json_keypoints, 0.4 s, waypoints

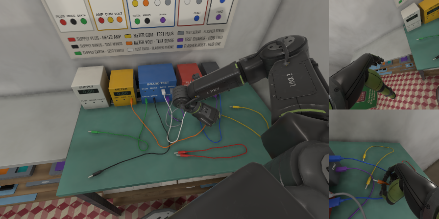R 365 -416 27, 26 -35 -90, -81 -58 0, 0, tips 17 35 106, 20 55 108, 6 43 67, -9 40 59, -21 40 54. L 332 326 258, 0 0 -100, -100 0 0, 96, tips 15 12 123, 21 -106 124, 4 -106 125, -13 -107 122, -28 -104 102. Base. Head -29 49. Camera 90 -38 576, 57 -32 -76, -49 -87 0
{"right": {"points": [333.8, -373.2, 135.2, 372.7, -409.7, 27.2, 356.4, -421.4, 27.2], "thumb": [16.8, 35.3, 106.4], "index": [20.1, 54.7, 108.0], "middle": [6.5, 43.5, 66.9], "ring": [-9.4, 40.1, 59.3], "little": [-21.0, 39.7, 54.0]}, "left": {"points": [332.9, 326.4, 378.4, 274.5, 326.1, 258.6, 390.5, 326.0, 258.2], "thumb": [15.0, 12.0, 123.1], "index": [21.1, -105.7, 124.2], "middle": [4.0, -106.2, 125.3], "ring": [-12.5, -106.9, 121.5], "little": [-28.1, -104.4, 102.2]}, "base": [0.0, 0.0, 0.000], "head": [-0.510, 0.864]}

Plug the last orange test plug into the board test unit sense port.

{"right": {"points": [331.6, -360.6, 153.4, 370.3, -397.4, 45.5, 353.8, -409.1, 45.5], "thumb": [18.1, 45.3, 101.4], "index": [20.6, 44.6, 102.2], "middle": [6.5, 44.5, 63.0], "ring": [-10.4, 41.3, 56.6], "little": [-21.0, 40.7, 52.0]}, "left": {"points": [332.7, 327.2, 378.3, 274.4, 326.8, 258.4, 390.4, 326.7, 258.1]}}
